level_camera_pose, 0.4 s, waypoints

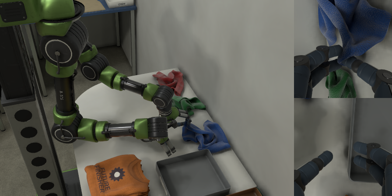R 92 1049 898, 36 93 11, 45 -7 -89, 30, tips 0 -24 146, 12 23 146, -12 23 146. L 191 1084 1084, 73 64 22, -64 76 -11, 0, tips 0 6 142, 12 -9 145, -12 -7 144. Base. Camera 1152, 0 65 76, 100 0 0
R523762475536593511545493411030t500500500i500500500m500500500 L548771521573564522436576489000t500500500i500500500m500500500 B500500500

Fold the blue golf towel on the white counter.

R523762475536593511545493411031t500499500 L547770521573564523436576489000t500477486i500520490m500518491
